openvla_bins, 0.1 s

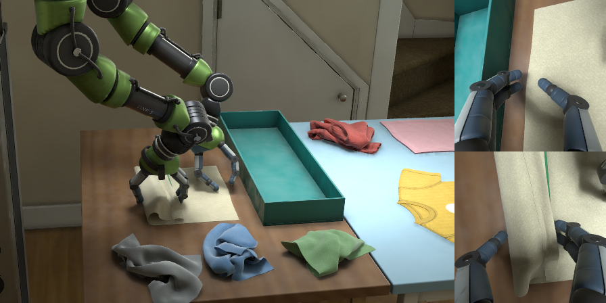R -159 105 1682, -6 73 69, 98 -7 17, 76, tips 0 -47 145, 12 46 147, -12 46 146. L -11 76 1760, 36 93 -8, -93 36 -4, 25, tips 0 21 146, 12 -21 146, -12 -21 146. Base. Camera 788, 4 -92 -39

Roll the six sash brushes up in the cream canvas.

127 128 128 128 128 128 112 128 131 128 128 125 128 128 124 128 128 128 128 128 128 128 56 128 128 128 128 128 128 128 128 128 128 128 128
